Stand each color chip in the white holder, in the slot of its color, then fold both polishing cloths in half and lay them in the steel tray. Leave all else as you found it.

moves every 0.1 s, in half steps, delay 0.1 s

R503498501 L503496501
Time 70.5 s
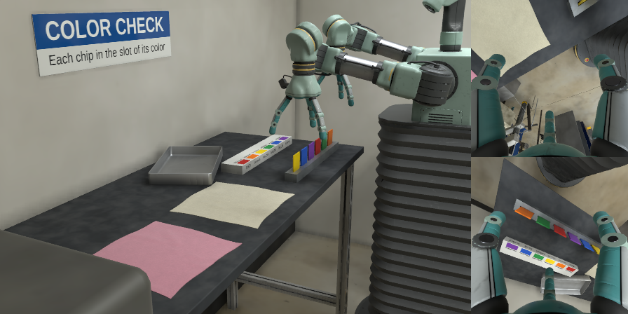C517 R586581681500600500453500412142t500418647i571541647m429541647e616532743 L546583581500600500547500588142t500582647i571459647m429459647e563540647

B500505500
B501516500
B502531500
B504544500
B504553501
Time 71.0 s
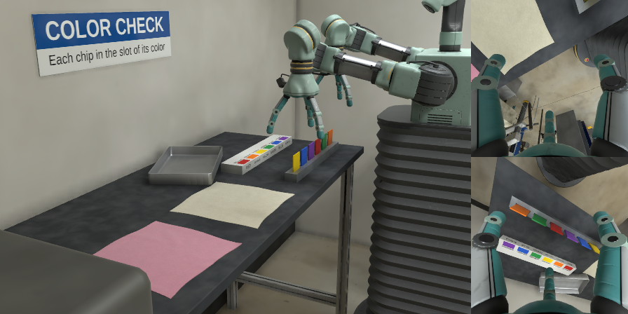C517 R581581673500600499453499412142t500418647i571541647m429541647e610532734 L541582574500600499547501588142t500582647i571459647m429459647e557540638

B504554501
B503548500
B503537500
B502522500
hold
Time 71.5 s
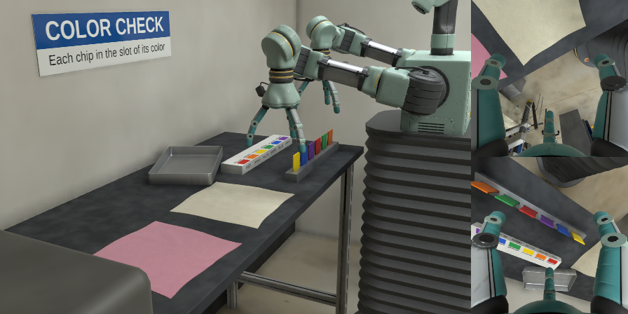C517 R568581653500600500453500412142t500418647i571541647m429541647e599532717 L528584553500600500547500588142t500582647i571459647m429459647e546539621

hold
hold
hold
R498498489 L498504489
hold
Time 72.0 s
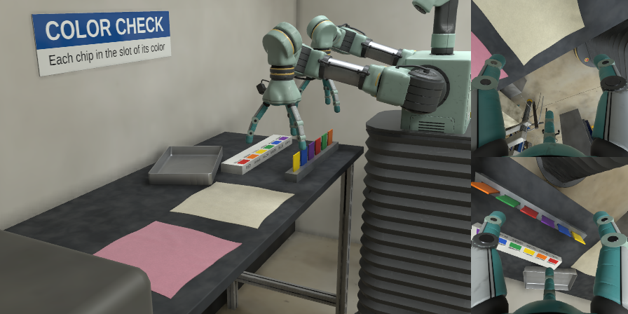C517 R569581654500600500453500412142t500418647i571541647m429541647e599532716 L529583554500600500547500588142t500582647i571459647m429459647e546540620

hold
hold
hold
L504496499
L504496492499500498500
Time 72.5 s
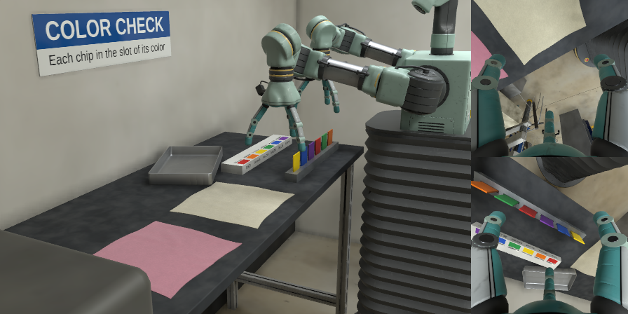C517 R569581654500600500453500412142t500418647i571541647m429541647e599532716 L529583554500600500547500588142t500582647i571459647m429459647e546540620

L509494482498500497500
L518490469494500494500e487514480
L528486455490502492500e481520472
L538480441487502487500e476528463
L548474427484502484500e471528450
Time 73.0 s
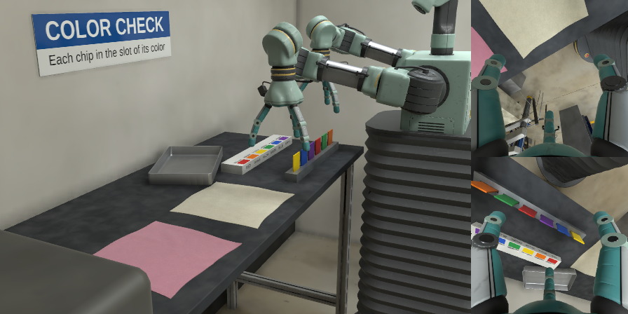C517 R569581654500600500453500412142t500418647i571541647m429541647e599532716 L533582547504600495548502588142t500582647i571459647m429459647e543541616

R503498501 L557468416482502481500e468532442
L569460408482500476500e466536431
L581450405480500470500e466542420
L595440405479498466500e466548410
L606430410479498461500e469550400
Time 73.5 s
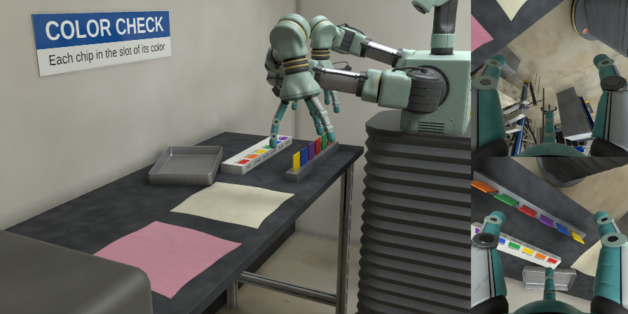C517 R569581654500600500453500412142t500418647i571541647m429541647e599532716 L547574528522596483549505587142t500582647i571459647m429459647e536548601

L615418416480494456500e474550392
L621406429481492453500e479554386
L625396445482488447500e487554376
L624386465485484445500e494556369
L620378489488478443500e504550365
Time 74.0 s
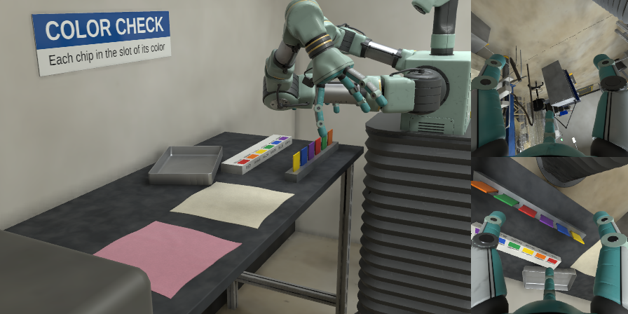C517 R569581654500600500453500412142t500418647i571541647m429541647e599532716 L571555514553580473545500589142t500582647i571459647m429459647e532558576

L612374512492472441500e513546361
L599372537494466441500e524540359
L582378561497460445500e534536357
L560386583497456449500e546530354
L538400597498450453500e556520357
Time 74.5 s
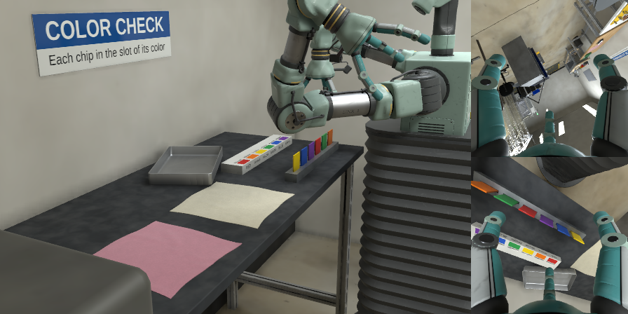C517 R569581654500600500453500412142t500418647i571541647m429541647e599532716 L591529522584552487521491597142t500582647i571459647m429459647e537565546

L515418608498446458500e565516363
L492440614497442463500e572508370
L470462614496440469500e580496375
L454486608493440476500e584484384
L441508595491440482500e588476393
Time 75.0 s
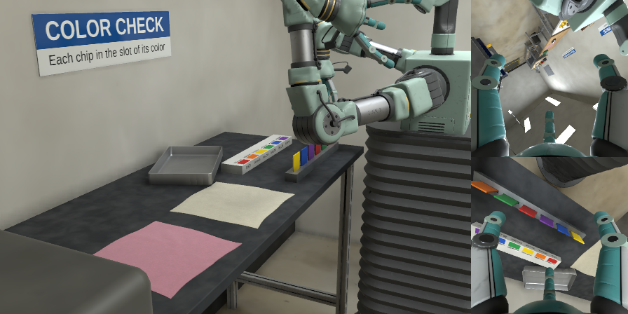C517 R569581654500600500453500412142t500418647i571541647m429541647e599533716 L589516545594528521480493598142t500582647i571459647m429459647e552565519

L434528581487442487500e586470406
L430546561483444492500e589460414
L431562544481448496500e590456426
L435572522478452500500
L443578505475458502500e580446444
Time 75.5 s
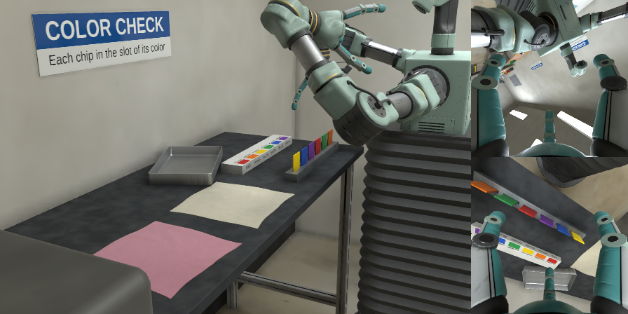C517 R569581654500600500453500412142t500418647i571541647m429541647e599532716 L574526558581526552445506583142t500582647i571459647m429459647e571557501

L452580489473462503500e576446456
L460578476473466503500
L471572467474470505500
L481566460474476505500
L488558457476480504500
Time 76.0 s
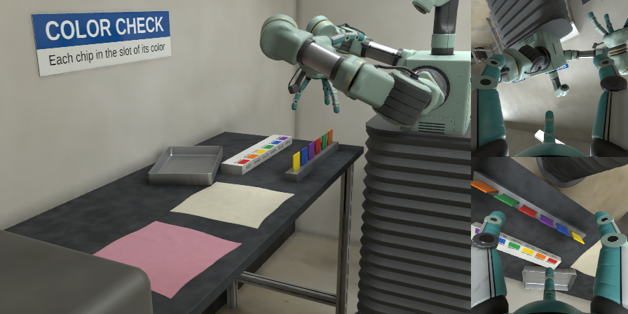C517 R569581654500600500453500412142t500418647i571541647m429541647e599532716 L565542554567538564427518565142t500582647i571459647m429459647e587546493

L496548457478484503500e544460490
L501540461482488502500e539460493
L504532466484490501500e531466496
L505522475487492502500
L505514482
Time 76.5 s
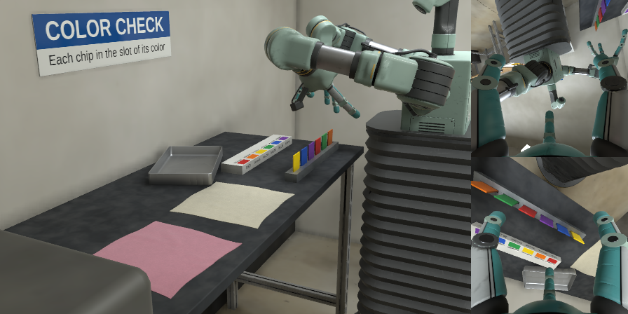C517 R569581654500600500453500412142t500418647i571541647m429541647e599532716 L564551545560547565421525555142t500582647i571459647m429459647e595538491

hold
L505502497
hold
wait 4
L504496502
L507496503
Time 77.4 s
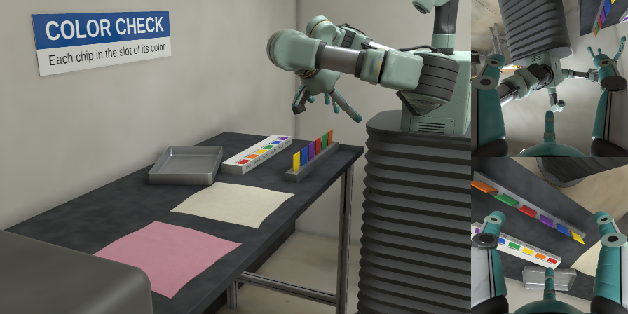C517 R569581654500600500453500412142t500418647i571541647m429541647e599532716 L564552544559548564420526554142t500582647i571459647m429459647e597537491

hold
L507496503
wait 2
L504498502
L502506503497500499500
L497522507492502498500e479520502
L491544511487504499500e468538502
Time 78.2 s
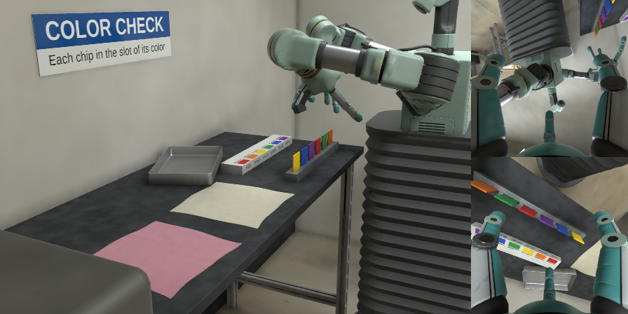C517 R569581654500600500453500412142t500418647i571541647m429541647e599532716 L564553544559549564420526554142t500582647i571459647m429459647e596538491

L480568521480506499500e451556506
L473588532475508502500e434568513
L463600546467512505500e419576523
L456606563460514512500e404578536
L445604580456514520500e390574552
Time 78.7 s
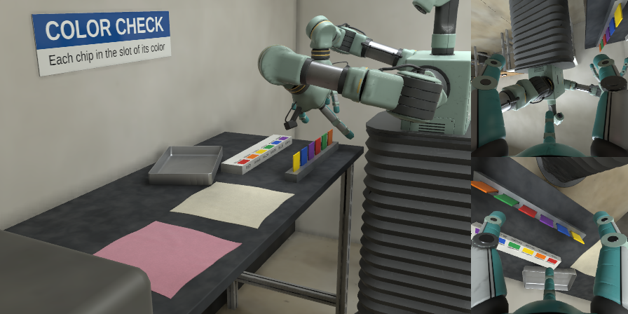C517 R569581654500600500453500412142t500418647i571541647m429541647e599532716 L559569549562558552423535553142t500582647i571459647m429459647e584551494

Re498502497 L436596595452514529500e384564568
L430580607455514540500e379550581
Re498500497 L422562614456512549500e382526593
L423538619458510557500e386506600
L423518619463506561500e397490605
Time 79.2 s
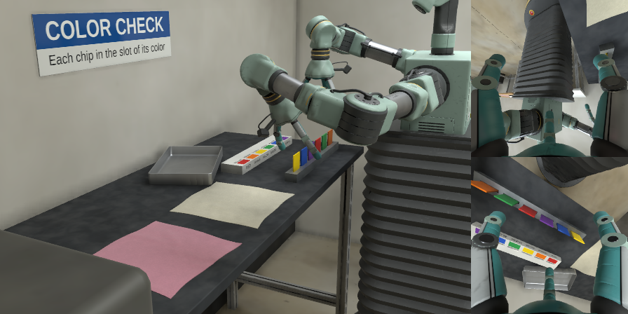C517 R568581654500600500453500412142t500418647i571541647m429541647e599532716 L544588568549584523420534550142t500582647i571459647m429459647e560560510

Re499500498 L430496614469506562500e412476602
L439484606477504559500e428468594
L452476590482502553500e445464580
L463474570490502543500
L476478550494500531500
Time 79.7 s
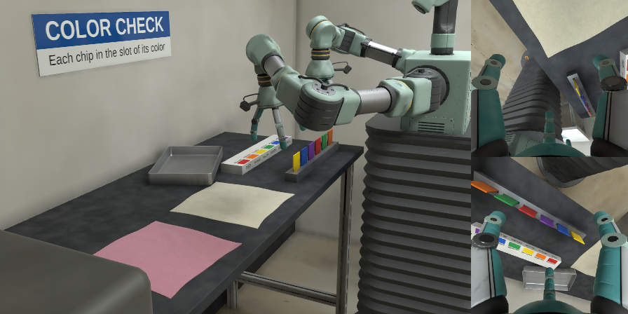C517 R569581654500600500453500412142t500418647i571541647m429541647e599532716 L529588590512599503413509548142t500582647i571459647m429459647e546554528

L487484528
L496492512498500508500
hold
hold
Rt500501500i499500500m501500500 Lt500499500i499500500m501500500
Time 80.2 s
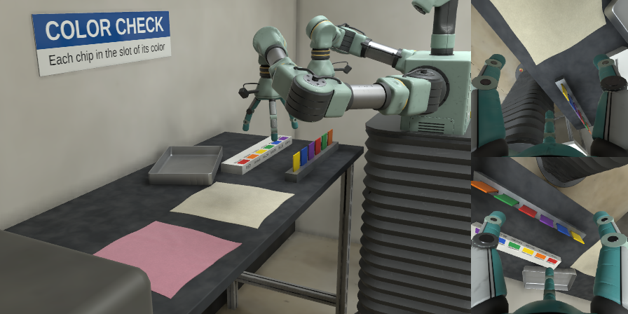C517 R569581654500600500453500412142t500418647i571541647m429541647e599532716 L526586594502600501412501548142t500582647i571459647m429459647e544552531

R505500504500496500500t500509500i492496500m508496500 L504496502t500491500i492505500m508505500
R506500506500492500500t500512500i490494500m510494500 L505496504499500503500t500488500i490506500m510506500
R508504512500484500500t500511500i491494500m509494500 L506496506t500489500i490506500m510506500
R509506518500476500500t500508499i491495499m509495499 L506496506498498504500t500492500i491505500m509505500
R512508526500466500500t500506500i491495500m509495500 Lt500494500i490506500m510506500
R514510532500460500500t500505500i491495500m509495500 Lt500495500i490506500m510506500
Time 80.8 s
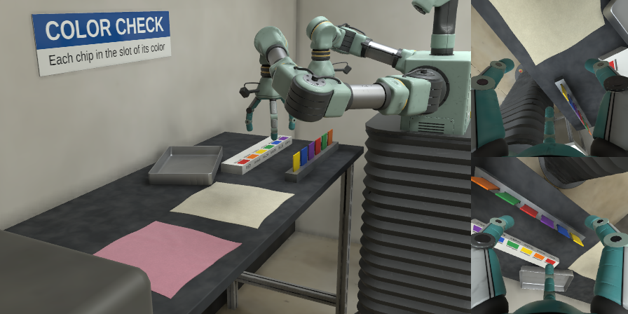C517 R569582656500600500462500408116t500433647i557533647m443533647e600533718 L526586595500600501412500548117t500567647i557467647m443467647e544552532

R515512533500456500500t500506500i490494500m510494500 Lt500495500i491505500m509505500
R515514533500454500500t500507500i490494500m510494500 Lt500493500i490506500m510505500
R515514533500452500500t500508500i490494500m510494500 Lt500492500i490506500m510506500
R516514535500452500500t500508500i490494500m510494500 Lt500492500i490506500m510506500
R514514536500452500500t500508500i490494500m510494500 Lt500492500i490506500m510506500
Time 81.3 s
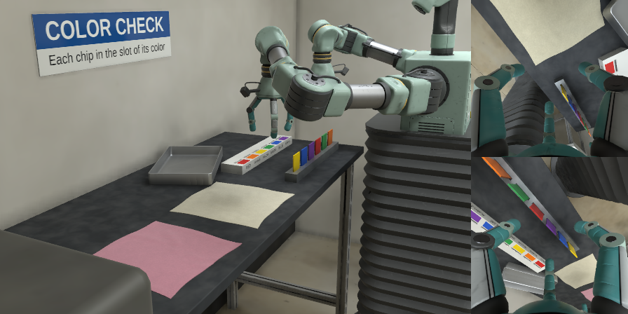C517 R572585662500600500493500400088t500443647i543525647m457525647e604533725 L526586595500600500412500547087t500557647i542476647m458475647e544552532

R514512536500452500500t500508500i490494500m510494500 Lt500492500i489506500m510506500
R516512535500452500500t500508500i489494500m511494500 Lt500492500i489506500m511506500
R516514535500452500500t500511500i489494500m511494500 Lt500489500i489506500m511506500
R515514533500452500500t500512500i489494500m511494500 Lt500488500i489506500m511506500
R516514535500452500500t500512500i489494500m511494500 Lt500488500i489506500m511507500
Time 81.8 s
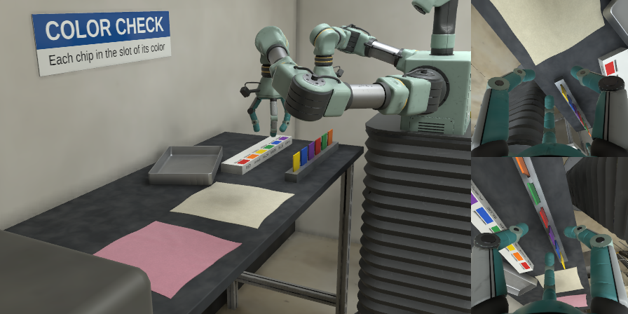C517 R574588669500600500527500404055t500457647i527516647m473516647e609533731 L526586595500600500412500547055t500543647i527484647m473484647e544552532

R516514535500452500500t500512500i495497500m505497500 Lt500487500i495503500m505503500
R514514536500452500500t500512500i495497500m505497500 Lt500487499i495503499m505503499
R515514533500452500500t500513500 Lt500487499
R513514534500452500500t500504499i493496498m507496498 Lt500496498i492505497m508504497
R515518533498452501500t500513494i481489490m519489490 Lt500488495i481511490m520511490
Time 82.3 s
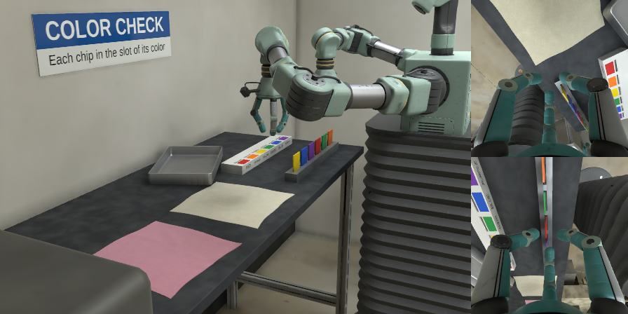C517 R577592676500600500558500418028t500476647i518511647m482511647e614534736 L526586595500600500412500547028t500523646i518489646m482489646e544552532

R516522535498452501500t500504499i495497498m505497498 Lt500499500i498501500m502501500
R516530535500452500500t500512495i489493493m511493493 Lt500489496i490506494m510506494
R516538535500454500500t500496503i510506505m490506505 Lt500504503i510494505m490494505
R513550530500460500500t500496502 Lt500502503
R511558524500468500500t500494504
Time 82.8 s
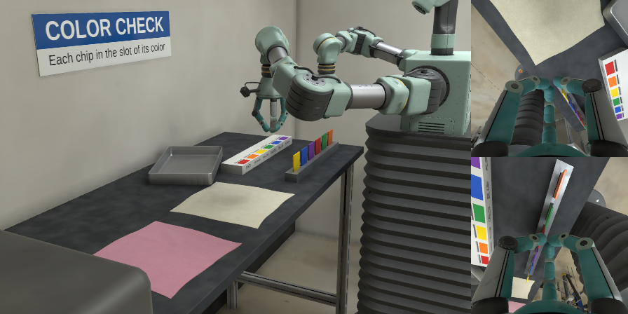C517 R579598683500600500582500442010t500484644i510506643m490506643e619537741 L526586595500600500412500547012t500517644i510494643m490494643e544552532

R508554516501478502500 Lt500501501
R506542508
R504522502 Lm499500500
R503510501
hold
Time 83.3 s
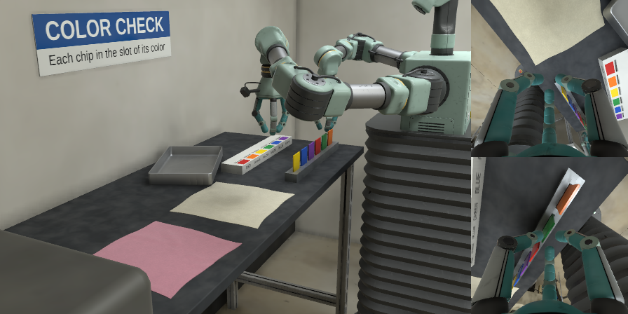C517 R580607686500600500588500453024t500480647i517510647m483510647e620542743 L526586595500600500412500547024t500520647i517490646m483490647e544552532

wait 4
R506496501
R506494501
hold
hold
hold
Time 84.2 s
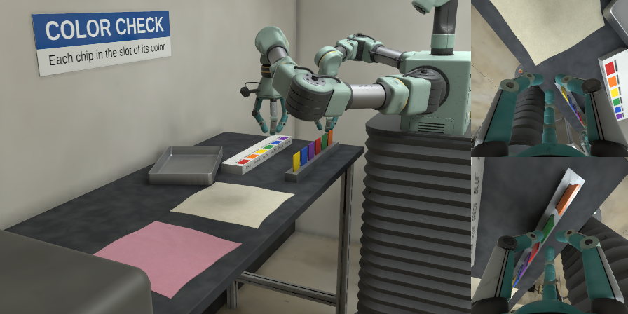C517 R580607686500600500588500453024t500480647i517510647m483510647e620542743 L526586595500600500412500547024t500520647i517490646m483490646e544552532

hold
R501508502
R498518501
R498534501
R497542502500498500500
R498542501
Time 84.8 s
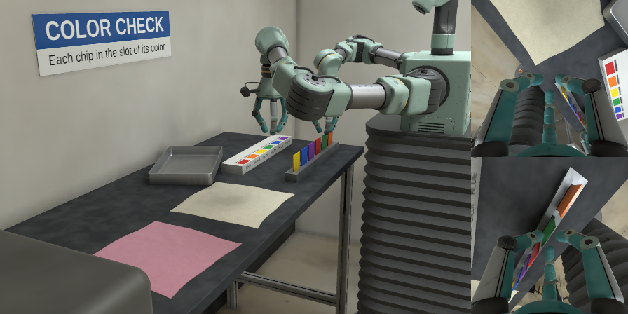C517 R580611686500600500588500453024t500480647i517510647m483510647e619545743 L526586595500600500412500547024t500520647i517490646m483490646e544552532

R500536500
R503522501
hold
hold
Rt500505500i496498500m504498500
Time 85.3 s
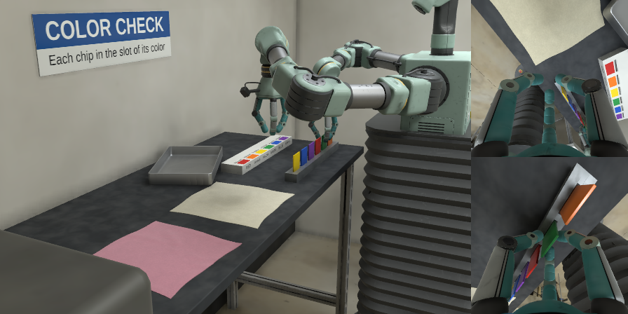C517 R579616686500600500589500454024t500480647i517510647m483510647e619548743 L526586595500600500412500547024t500520647i517490646m483490646e544552532

Rt500506500i496497500m504497500
Rt500506500i495497500m505497500
Rt500506500i495497500m505497500
Rt500506500i495497500m505497500
Rt500506500i495497500m505497500
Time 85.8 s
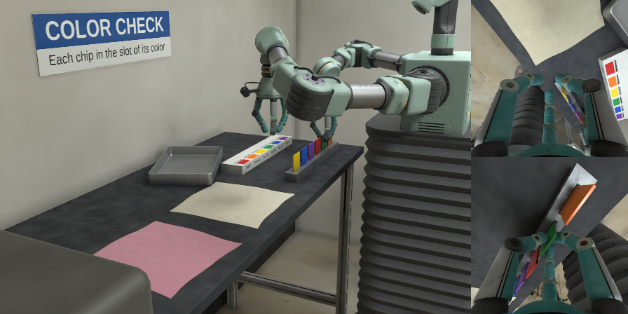C517 R579616686500600500589500454009t500488647i511507647m489507647e619548743 L526586595500600500412500547024t500520647i517490646m483490646e544552532

Rt500501499i495497499m501499499
Ri494496499
Rt500504498i497498498m503498498
Rt500517492i484490489m518489489
Rt500528483i472482475m531482476
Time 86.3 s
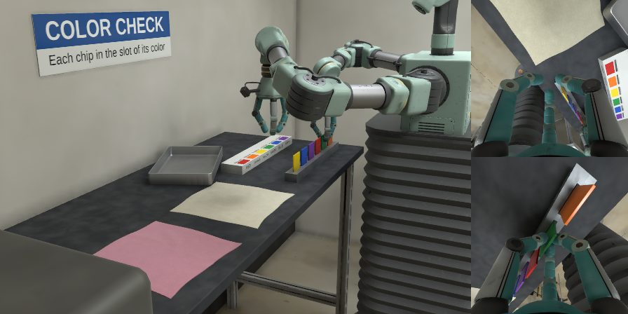C517 R579616686500600500589500454003t500490647i506506647m493506646e619548743 L526586595500600500412500547024t500520647i517490646m483490646e544552532

Rt500534475i465477463m535478464
R503496501i466477464m533478466
R503488501t500532476m533478465
R503476501i466478464
R503454501
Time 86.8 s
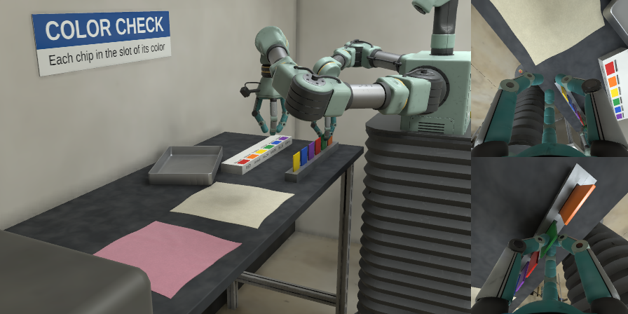C517 R579615686500600500589500454000t500492646i505506646m495506645e619547743 L526586595500600500412500547024t500520647i517490646m483490646e544552532

R496436501
R472424504
R441426508
R408446513
R387472518
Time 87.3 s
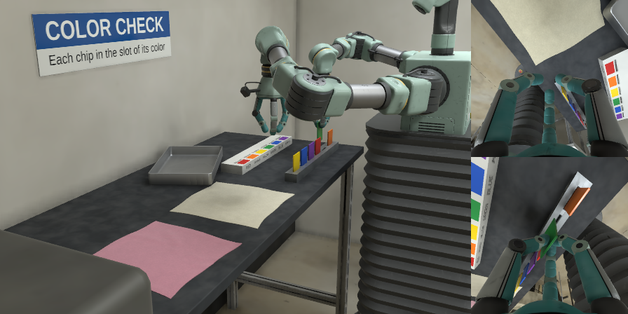C517 R571602687500600500589500453000t500492646i505506646m496506645e617539740 L526586595500600500412500547024t500520647i517490646m483490646e544552532

R375492518
R371500519
R371502519
R374504520
R386508521
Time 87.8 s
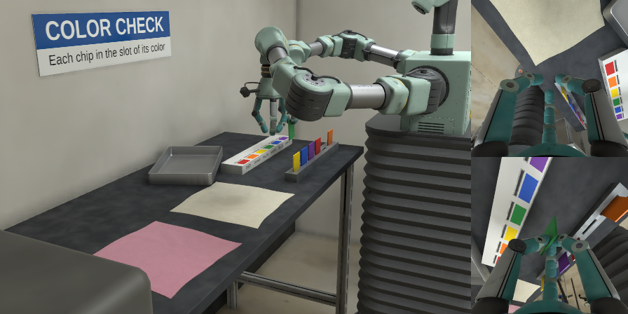C517 R545602691501600500589499454000t500492646i505506646m496506645e605538727 L526586595500600500412500547024t500520647i517490646m483490646e544552532

R402514520
R422522521499502503500
R440528521
R457528519
R473522513501500502500
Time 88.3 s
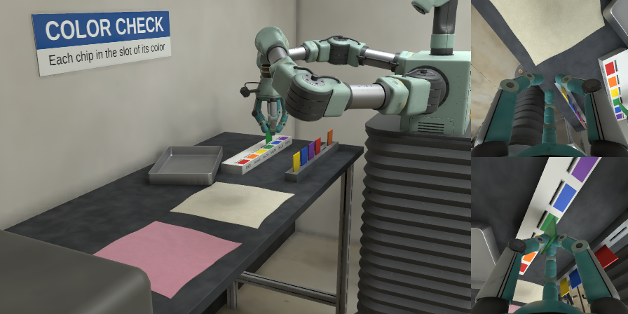C517 R528606695500600500588499453000t500492646i505506646m496506645e596543715 L526586595500600500412500547024t500520647i517490646m483490646e544552532

R487514509
hold
hold
hold
hold
R504500499501500502500
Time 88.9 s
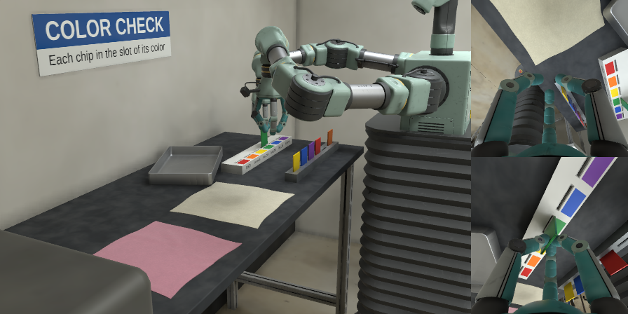C517 R525608696500600500588500453000t500492646i505506646m496506645e594545713 L526586595500600500412500547024t500520647i517490646m483490646e544552532

R504502495502498506500
R504504495
R504508495501498504500
R504510499499498503500
R504512499
